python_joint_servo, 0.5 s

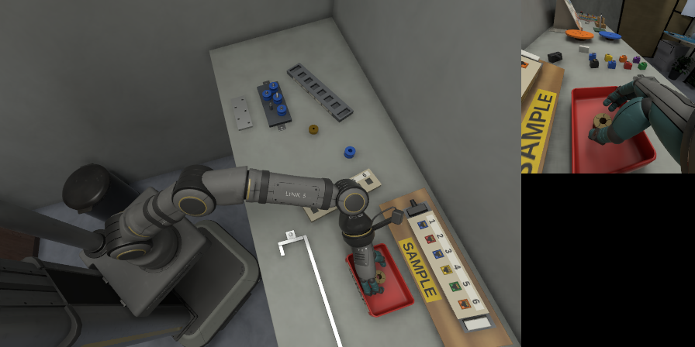R joints 30 52 -29 54 -27 65 133, 383 -519 839, 21 -53 -82, -93 -38 1, 43, tips 13 12 105, 17 67 106, 4 67 105. Torso joints 359. Base. Camera 211 -415 1536, 25 36 -90, 66 -75 -12
arm.servo_j([0.526, 0.909, -0.511, 0.950, -0.475, 1.136, 2.314])
arm.gripper.move(0.043)
arm.move_thumb(0.013, 0.012, 0.105)
arm.move_index(0.017, 0.067, 0.106)
arm.move_middle(0.004, 0.067, 0.105)
torso.move(0.359)
base.move(0.000, 0.000, 0.000)

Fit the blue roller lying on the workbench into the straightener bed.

arm.servo_j([0.461, 0.798, -0.450, 0.899, -0.527, 1.261, 2.240])
torso.move(0.360)
